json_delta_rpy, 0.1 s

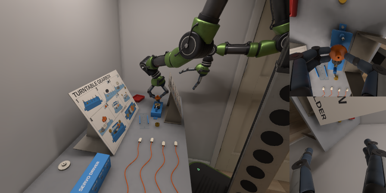R 357 -147 182, 68 19 -71, 68 18 71, 126, tips 0 -75 146, 12 74 147, -12 74 147. L 457 75 83, 0 0 -100, -82 -57 0, 29, tips 0 23 129, 12 -24 131, -12 -23 131. Base. Camera -22 749 443, 61 -69 -39, -75 -66 1

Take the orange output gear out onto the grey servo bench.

{"left": {"position": {"x": 9.8, "y": 0.8, "z": 2.0}, "rotation": {"roll": 0.0, "pitch": 0.1, "yaw": 6.4}, "grip": 0.12}}
